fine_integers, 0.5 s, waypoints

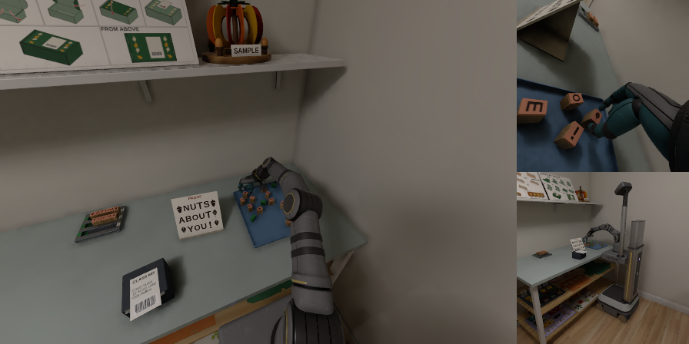R 650 -44 41, 5 7 -100, 61 79 8, 18, tips 13 18 104, 12 61 106, 6 37 62. Base. Camera 21 128 676, 74 -28 -62, -36 -93 0
65010,-4354,4118,10109,29455,1267,1790,1285,1818,10434,1230,6066,10552,556,3670,6208,0,0,0

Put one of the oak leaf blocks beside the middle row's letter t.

65026,-4338,3070,10117,29446,1264,1030,1194,2137,10440,1305,5426,10468,552,3670,6200,4,-6,0
